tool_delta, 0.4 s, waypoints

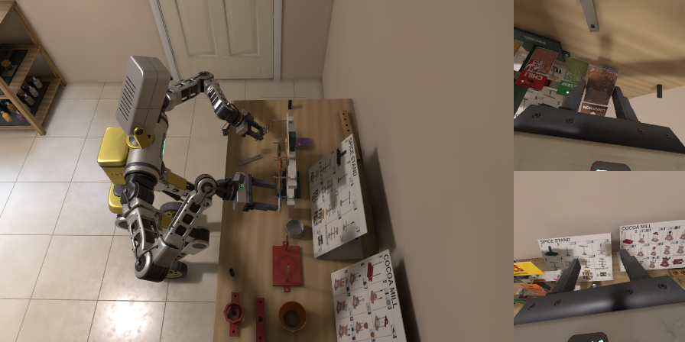R 12 978 539, 93 36 1, 5 -11 -99, 72. L -33 1271 1025, 71 71 -1, -3 5 100, 49. Base. Camera 1402, -3 84 54, 100 4 0

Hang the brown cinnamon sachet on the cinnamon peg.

L457456504503458503498 B500500500
